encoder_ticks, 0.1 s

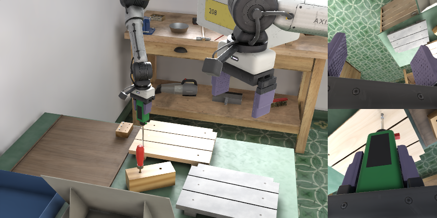R joints 4 70 -75 113 25 -47 53, 153 -381 239, 0 0 -100, 25 -97 0, 42. L joints 108 71 -97 108 99 -98 37, 461 410 733, 0 0 -100, 0 -100 0, 94. Torso joints 754. Base. Camera 979 856 1088, -53 -69 -50, -80 60 2
2090,2845,1192,3333,2328,1519,2646,42,3280,2855,945,3271,3172,933,2468,94,754,0,0,2048

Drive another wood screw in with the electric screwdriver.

2089,2839,1192,3324,2326,1522,2645,32,3279,2855,945,3272,3172,933,2468,94,754,0,0,2048
